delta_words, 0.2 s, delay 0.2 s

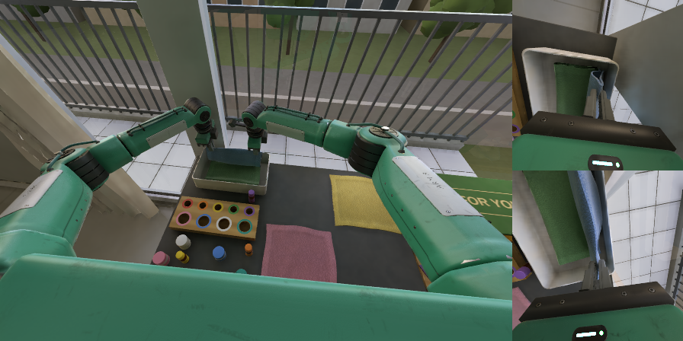R 1 594 565, 2 99 14, 13 -14 98, 6. L -197 596 590, 3 99 13, 14 -13 98, 6. Base. Head 5 52. Camera 722, 0 79 61, 100 0 0

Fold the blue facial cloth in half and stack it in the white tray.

R left 3 down 16 near 20 tipaway 0 open 1 L left 3 down 16 near 20 open 1 B500500500
